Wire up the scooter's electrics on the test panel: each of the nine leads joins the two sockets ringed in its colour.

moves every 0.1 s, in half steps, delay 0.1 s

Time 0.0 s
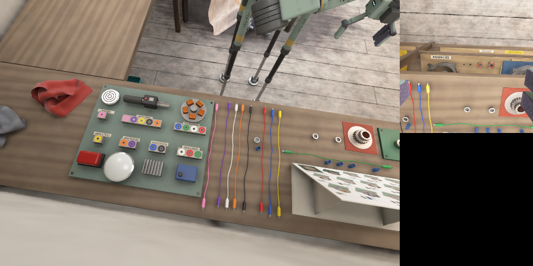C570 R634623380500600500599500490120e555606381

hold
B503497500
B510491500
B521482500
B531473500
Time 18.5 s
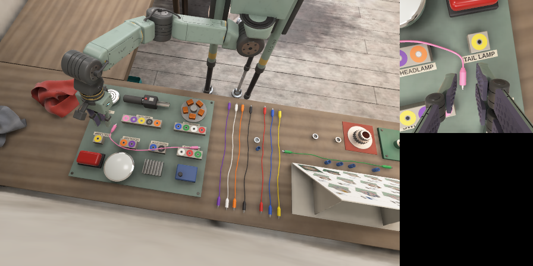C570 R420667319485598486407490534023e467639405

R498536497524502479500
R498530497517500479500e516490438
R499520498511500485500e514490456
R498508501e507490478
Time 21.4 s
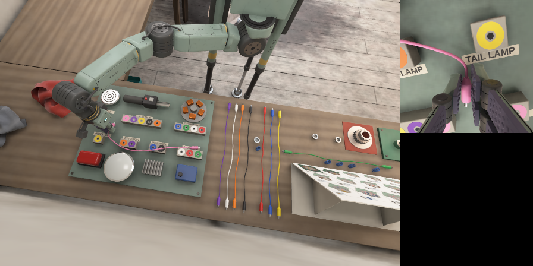C570 R418682319501600502406500535011e469640389

R472406575478490503500
R471396581476488504500
R471394581475488505500
R469398575472488505500
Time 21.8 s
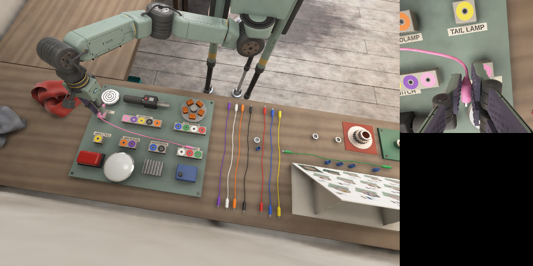C570 R413663333498599488404502528011e468633406

R472418544463488506500
R475440505455488509500
R483476458450490512500
R489512425449492511500
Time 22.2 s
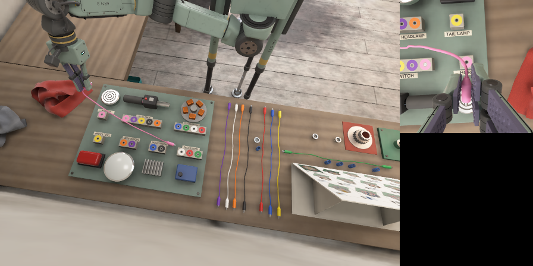C570 R408645342495593463402502519011e469631419

R494548414455494509500
R497572422461496507500
R500592447473498504500
R499600474487500502500e501588516
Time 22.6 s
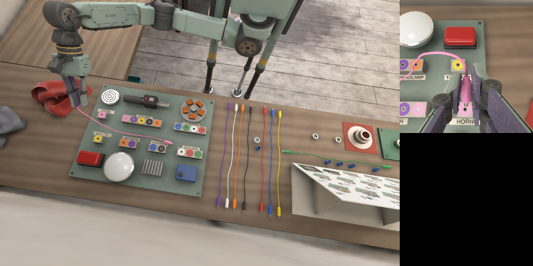C570 R406652327491576436401500513011e467647424

R500598493e506576515
R502590496e509562516
R503576501
R502554503
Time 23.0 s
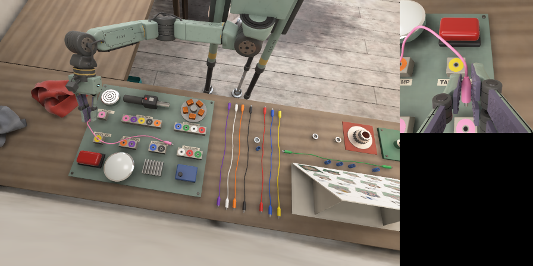C570 R406671324490572431401500514011e468663427

R501532504
R500510507
R502498513500500500500
R503492518
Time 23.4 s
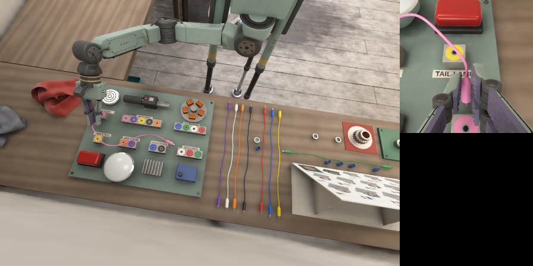C570 R406679325491572431401500513011e469667429

R503490518
R503492518
R503494518
R501496516
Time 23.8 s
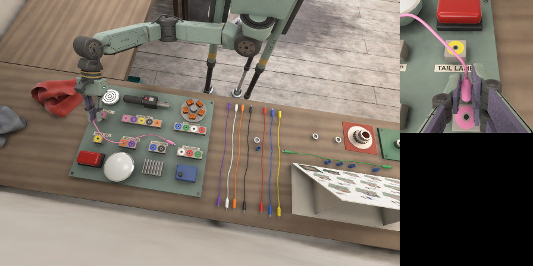C570 R407677328490572431401500513011e469667432

hold
hold
hold
hold
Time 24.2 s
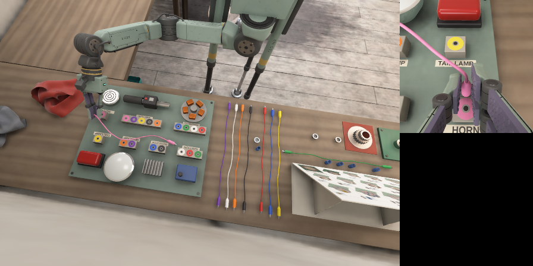C570 R407677330490572431401500514011e470667433

hold
hold
R501494504487500502494
R502488513475500503494
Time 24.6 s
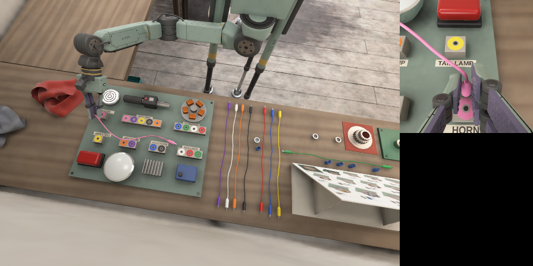C570 R407677330491572431401500513011e470667433

R502488528480500502494
R504490534
R504498524
R501506509500500500500
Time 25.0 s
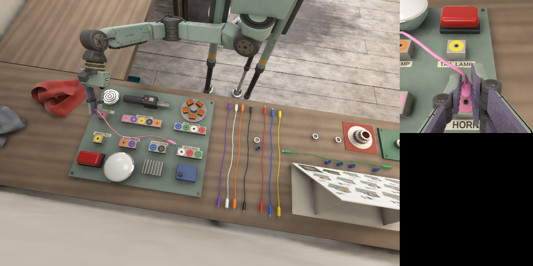C570 R407675335489563423401500514011e473673439

R500514500
R500516500
R500516500
R500520500
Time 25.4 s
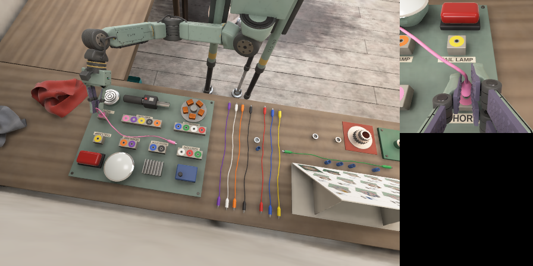C570 R408676336489563423401500514011e474675440

R501516497
R501514497
hold
hold
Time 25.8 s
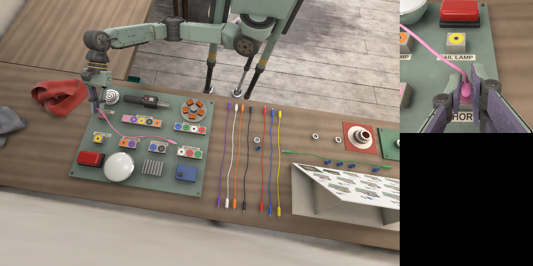C570 R408678336489563423401500514011e474676441

R501512497504500499500
R499516496507498500500
R499522496507484500500
R498528497504474499500
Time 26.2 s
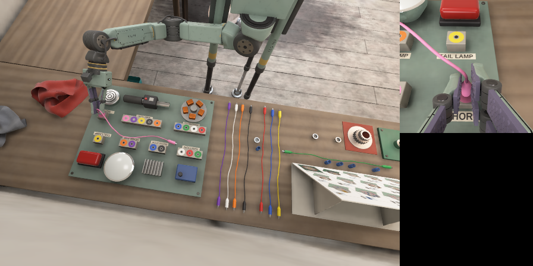C570 R408678336490564424401499513011e474675440

R498530497503492498500
R499530496504520499500
R501528494504536499500
R501528494505534497500
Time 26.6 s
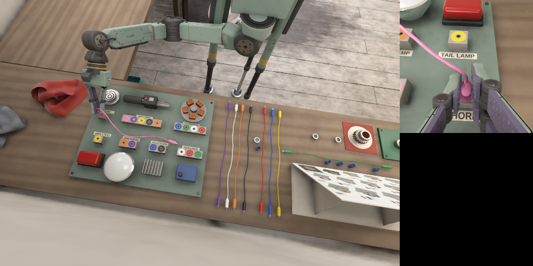C570 R408678336489563423401498513011e473675440

R499526496505510497500
R498524497505484497500
R498514497505480497500
R499504498
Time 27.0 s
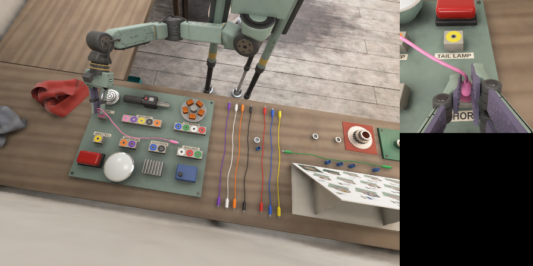C570 R408678336487563424401499516011e474676442

R501502497504498499500
hold
hold
R499502498
